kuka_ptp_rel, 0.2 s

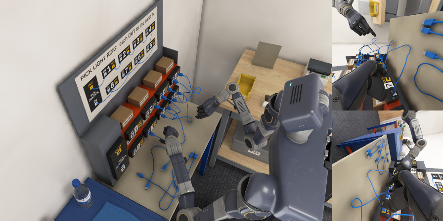R joints 51 16 -14 104 60 -102 -119, 453 -296 162, 68 1 -73, 0 100 1, 22, tips 15 21 124, 15 73 125, 7 44 74, -10 40 66, -21 39 60. L joints 18 40 -63 85 44 -47 -69, 560 -67 141, 71 -10 -70, 14 99 0, 17, tips 15 -24 124, 16 -70 126, 6 -44 70, -10 -40 65, -22 -40 57. Torso joints 654. Base. Camera 194 637 1280, 30 -58 -76, -89 -46 1

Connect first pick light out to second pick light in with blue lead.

R: PTP_REL {A1 0.54, A2 -0.86, A3 0.36, A4 1.14, A5 0.10, A6 -0.90, A7 -0.19}
L: PTP_REL {A1 7.54, A2 -4.58, A3 -3.54, A4 8.03, A5 3.01, A6 -4.53, A7 -5.99}
L: GRIP(17.9)
L: SET_middle({middle_x 0.0, middle_y 0.1, middle_z 0.9})
L: SET_little({little_x -0.2, little_y 0.1, little_z 1.4})
